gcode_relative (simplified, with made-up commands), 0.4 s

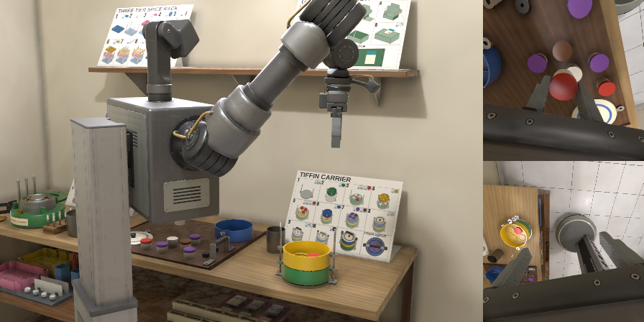R 414 -263 515, 0 0 -100, -64 -77 0, 110. L 298 498 135, 0 0 -100, -99 11 0, 41. Camera -431 -1314 715, 47 86 -19, 88 -48 0

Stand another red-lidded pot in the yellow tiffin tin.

T1 G91 G1 X0.1 Y0.1 Z0.0
T2 G91 G1 X62.0 Y-70.7 Z12.5 A0.1 B0.2 C3.0 S31.6
